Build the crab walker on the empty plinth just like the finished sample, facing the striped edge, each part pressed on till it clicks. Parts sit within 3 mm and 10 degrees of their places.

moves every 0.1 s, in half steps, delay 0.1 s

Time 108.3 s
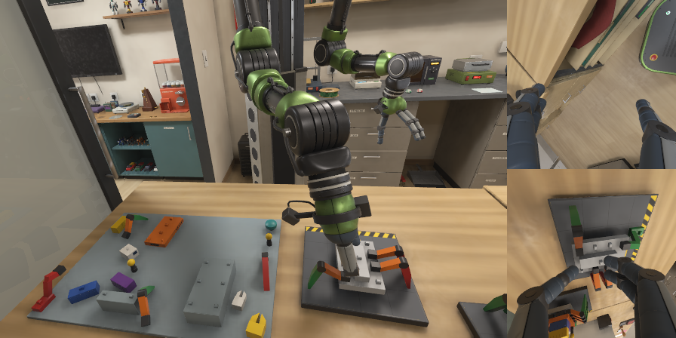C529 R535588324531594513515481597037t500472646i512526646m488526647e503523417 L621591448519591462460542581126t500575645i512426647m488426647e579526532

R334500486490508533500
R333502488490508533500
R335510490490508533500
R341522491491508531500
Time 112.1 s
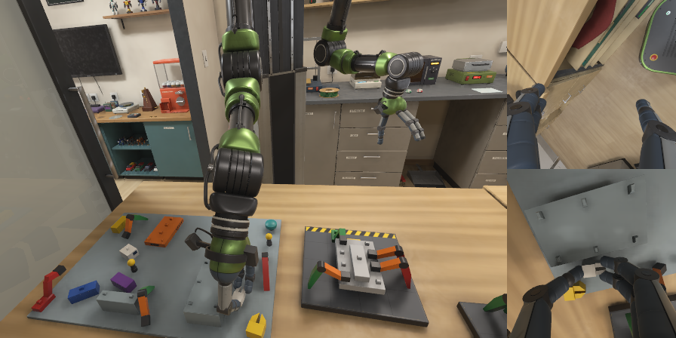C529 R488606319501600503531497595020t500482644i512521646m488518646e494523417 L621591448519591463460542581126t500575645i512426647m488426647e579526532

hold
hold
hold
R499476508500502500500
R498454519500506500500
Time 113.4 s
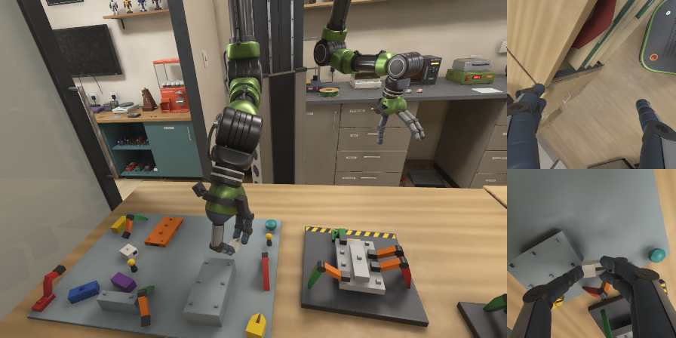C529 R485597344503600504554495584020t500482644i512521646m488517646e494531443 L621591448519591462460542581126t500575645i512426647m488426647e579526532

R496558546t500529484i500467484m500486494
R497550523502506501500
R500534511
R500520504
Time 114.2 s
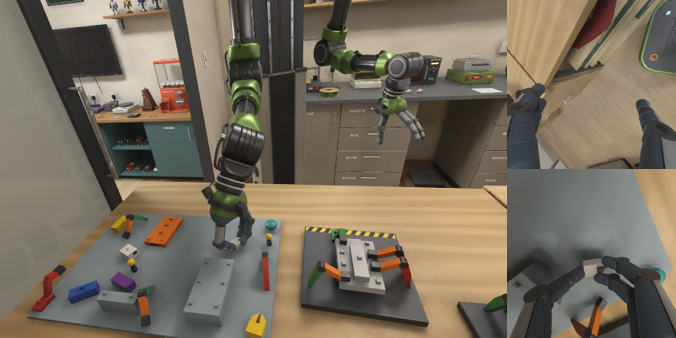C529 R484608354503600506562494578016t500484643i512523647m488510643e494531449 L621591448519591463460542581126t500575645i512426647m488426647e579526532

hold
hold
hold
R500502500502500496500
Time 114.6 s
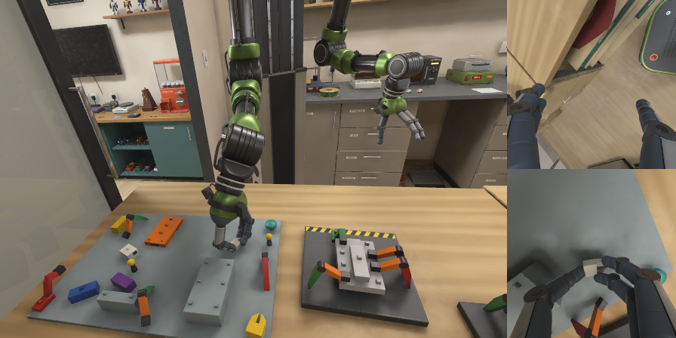C529 R484608354503600506562494578015t500484643i512523647m488510644e494531449 L621591448519591463460542581126t500575645i512426647m488426647e579526532

R499506497502502494500
R499510497502502494500
R498510499t500528485i500465482
R499506502501500498500
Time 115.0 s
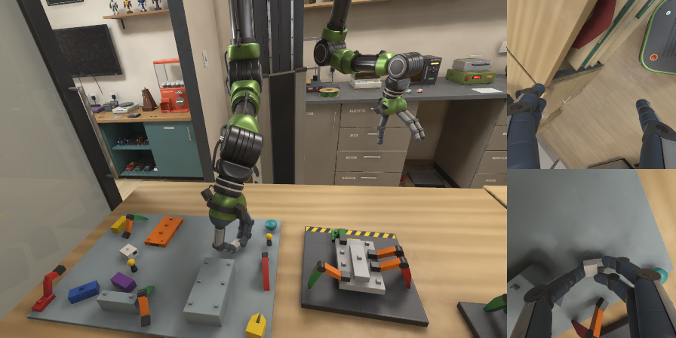C529 R484609354505600507562492578015t500484643i512523647m488510644e494531448 L621591448519591462460542581126t500575645i512426647m488426647e579526532

R499502502t500521490i500472488m500491496
Rt500508497i500490497m500497499
Rt500499500i500501500m500501500
Rt500498500i500502500m500503500
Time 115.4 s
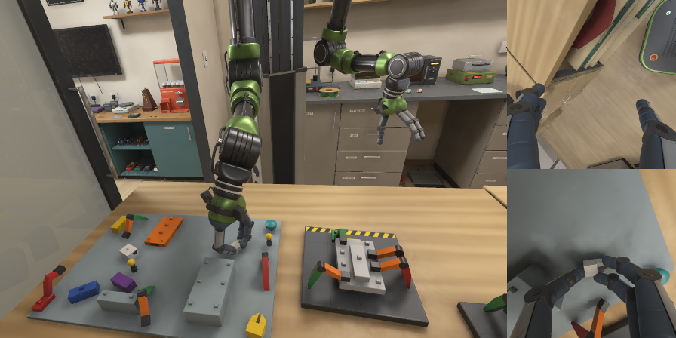C529 R484610354506600507562491578016t500484643i512524647m488509644e494531447 L621591448519591462460542581126t500575645i512426647m488426647e579526532

Rt500497500i500502500m500504500
Rt500496500i500503500m500506501
Rt500493501m500515503
Rt500493502m500519504
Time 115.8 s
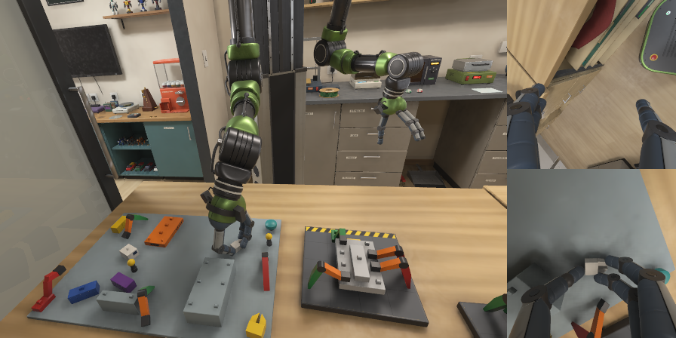C529 R484610354506600507562491578022t500481643i512528647m488511643e494531447 L621591448519591463460542581126t500575645i512426647m488426647e579526532

R499500502t500493502i500500499m500520503
Rt500493502i500498499m500518503
Rt500492502i500498499m500507501
Ri500496500m500497500
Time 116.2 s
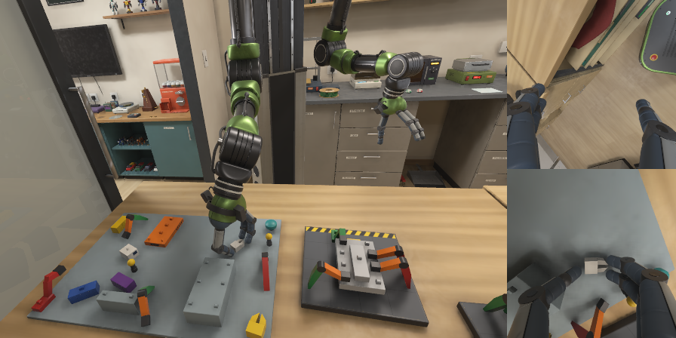C529 R484609354506600507562491578036t500477644i512530647m488530647e494531447 L621591448519591462459542581126t500575645i512426647m488426647e579526532

Rt500492502m500493499
hold
Rt500492502m500497500
R499500502
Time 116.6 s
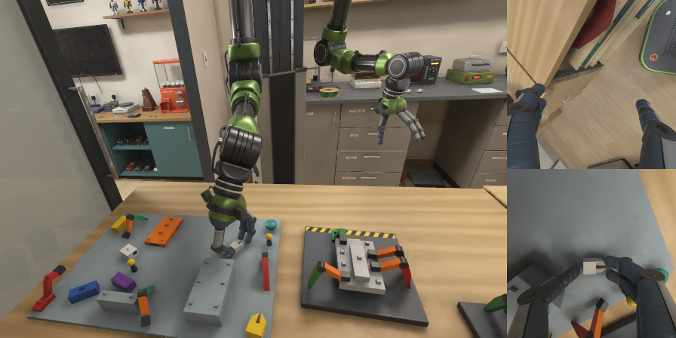C529 R484609354506600507562491578035t500474645i512526646m488527646e494531447 L621591448519591462459542581126t500575645i512426647m488426647e579526532

R499496502t500493502
R497486501
R498474499
R498464499t500501500
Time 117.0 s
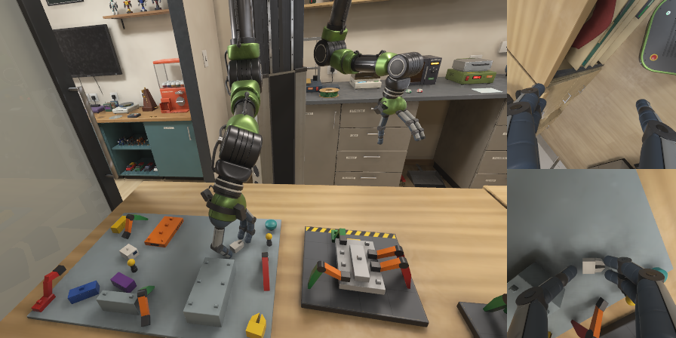C529 R484609354506600507562491578040t500469647i512526646m488526647e494531448 L621591448519591462460542581126t500575645i512426647m488426647e579526532

R499460502t500504499
R500468504t500505499
Rt500504499
hold
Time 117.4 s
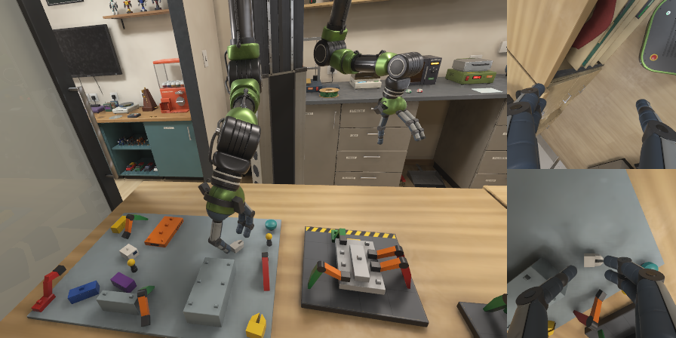C529 R484603353506600507562491578038t500471646i512526646m488526647e494531448 L621591448519591463460542581126t500575645i512426647m488426647e579526532

hold
hold
R500474500t500505500i500496500m500496500
R499446502i500495500m500495500
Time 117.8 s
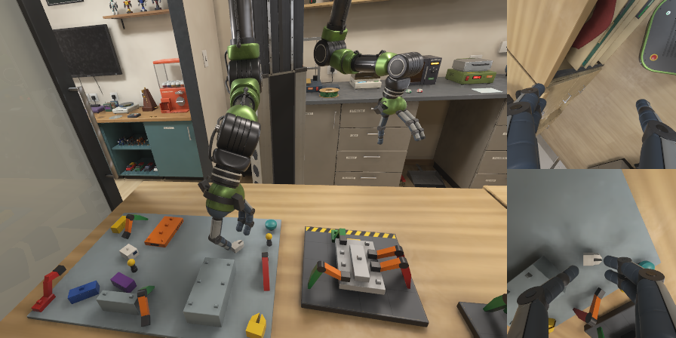C529 R484602354506600507562491578036t500473646i512526646m488526647e494531449 L621591448519591463460542581126t500575645i512426647m488426647e579526532

R499404502t500505500i500495500m500495500
R497372501502500501500t500504500i500495500m500495500
R496350498502502501500t500508497i500494498m500494498
R494340498t500502500i500498500m500498500
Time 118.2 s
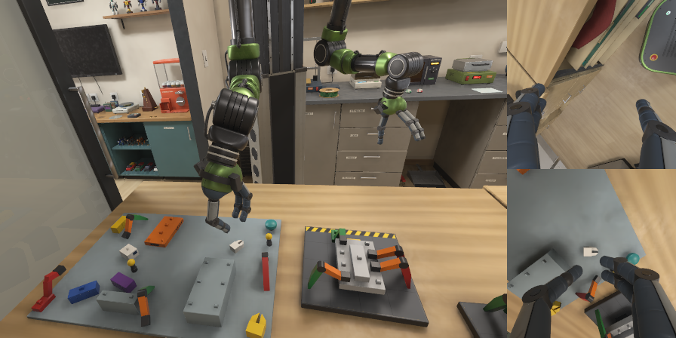C529 R484588353506600507562491578024t500479646i512520646m488520647e494531450 L621591448519591463460542581126t500575645i512426647m488426647e579526532

R493336497502504501500t500507498i500495499m500495499
R492336494504504502500t500498501i500502501m500502501
R487336490505506504500i500501501m500501501
R484338487505508504500
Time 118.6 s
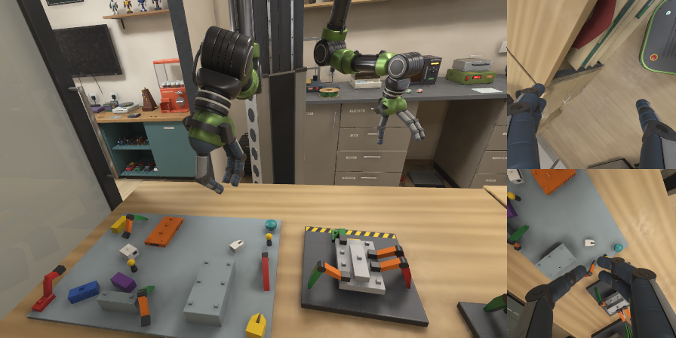C529 R483563352505600507564491576017t500483644i512517646m488518646e494531445 L621591448519591462460542581126t500575645i512426647m488426647e579526532

R478338480505510504500
R472342473506514507500
R458350460504520510500
R445366446503526514500
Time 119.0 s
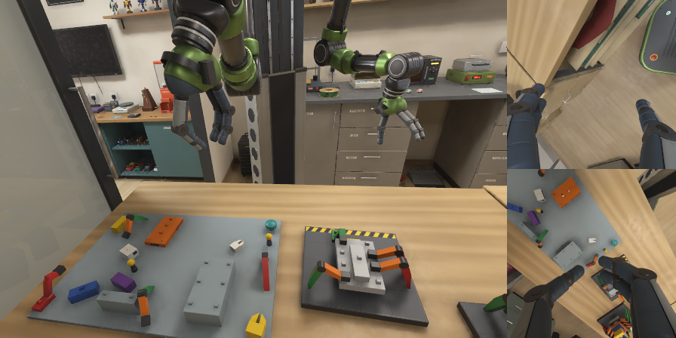C529 R479538349503600509569491572021t500481645i512518647m488519647e493528431 L621591448519591462460542581126t500575645i512426647m488426647e579526532

R427398426508536517500
R414430411516542518500
R403460400527546518500
R401480395536548518500
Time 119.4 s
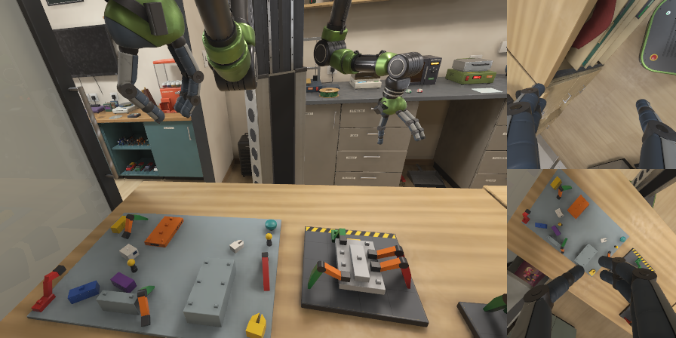C529 R468522337497599515581494558021t500481645i512518647m488519647e491520410 L621591448519591462460542581126t500575645i512426647m488426647e579526532

R402492397538546514500
R406496404538544512500
R416498416533538510500
R427498427527534509500
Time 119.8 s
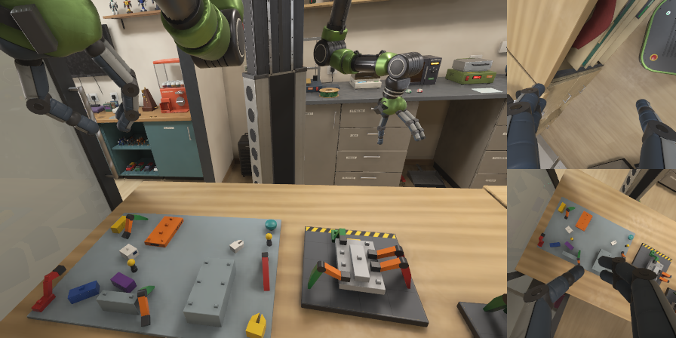C529 R453521321497593537594490534021t500481645i512518647m488519647e484503388 L621591448519591463460542581126t500575645i512426647m488426647e579526532

R446498449517524507500
R471498472509514504500
R487498490
R497498501
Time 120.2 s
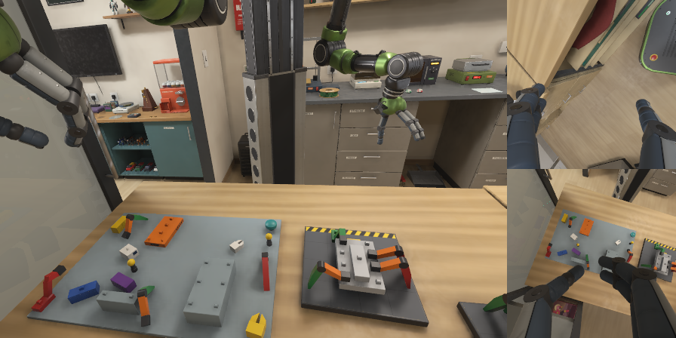C529 R444521313499588547597490520021t500481645i512518647m488519647e479484375 L621591448519591463460542581126t500575645i512426647m488426647e579526532

hold
hold
hold
hold
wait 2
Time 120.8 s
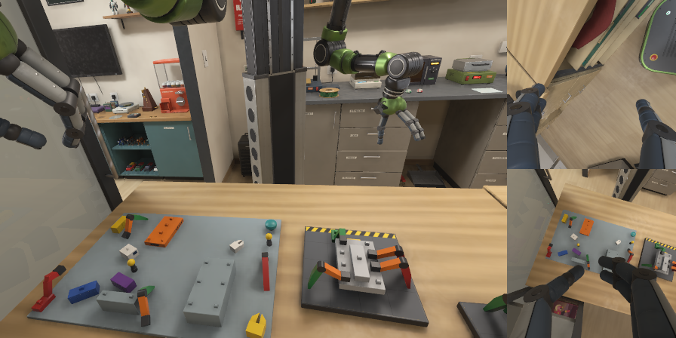C529 R444521313499588547598490520021t500481645i512518647m488519647e478483374 L621591448519591463460542581126t500575645i512426647m488426647e579526532

hold
R503498503
R503502503 L501504503
R503510503e501512498 L501512503e501514498
R502520505e500522500 L501522503e501524498
R500532504e500536500 L501534503e501538498
R500540504e501544498 L501544503e501546498
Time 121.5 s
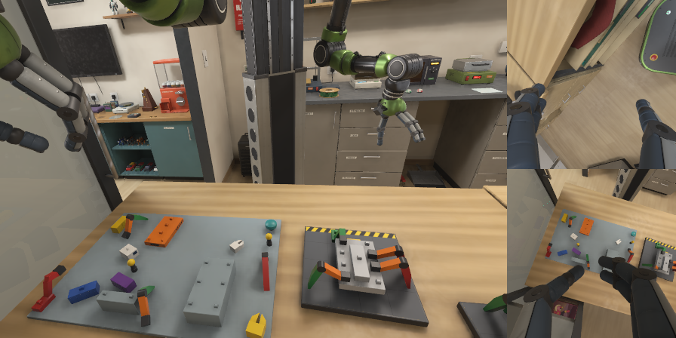C529 R444523313499588547598490520021t500481645i512518647m488519647e478485374 L621593448519591463460542581126t500575645i512426647m488426647e579528532

R501552503e501550498 L501554503e501554498
R501560503e500556500 L501564503e501558498
R501568503e500558500 L501570503e501560498
R501564503e500560500 L501566503e501560498
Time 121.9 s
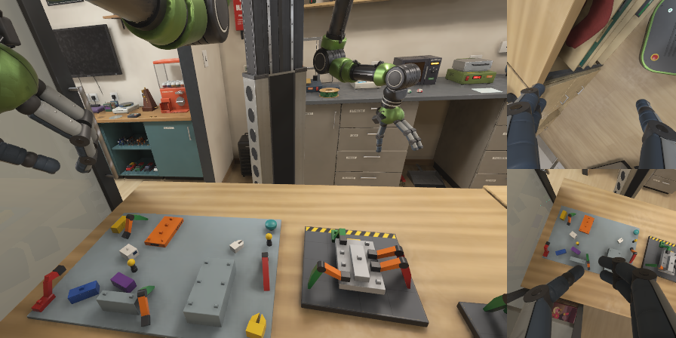C529 R444531313499588547598490520021t500481645i512518647m488519647e478492374 L621601448519591463460542581126t500575645i512426647m488426647e579535532

R500562504e500560500 L501564503e501560498
R500558504e500558500 L501560503e501560498
R500558504e500558500 L501560503e501558498
R501554503e501556498 L501556503e501558498
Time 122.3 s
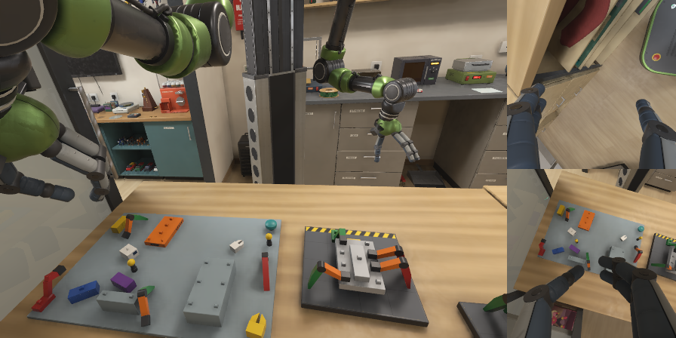C529 R444541313499588547598490520021t500481645i512518647m488519647e478502375 L621611448519591463460542581126t500575645i512426647m488426647e579545532

R501554503e501556498 L499556502e503558499
R503556503e501556498 L499558502e503558499
R503556503e500556500 L499558502e501558498
R501554503e500556500 L501556503e501558498
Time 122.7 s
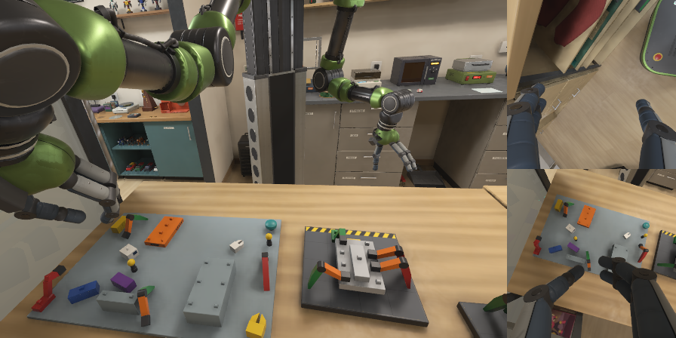C529 R444550313499588547598490520021t500481645i512518647m488519647e478511375 L621620448519591463460542581126t500575645i512426647m488426647e579554532

R501556503e500556500 L501556503e501558498
R500554504e500556500 L501556503e501558498
R500552504e500556500 L501556503e501558498
R500554504e500556500 L501558503e501558498
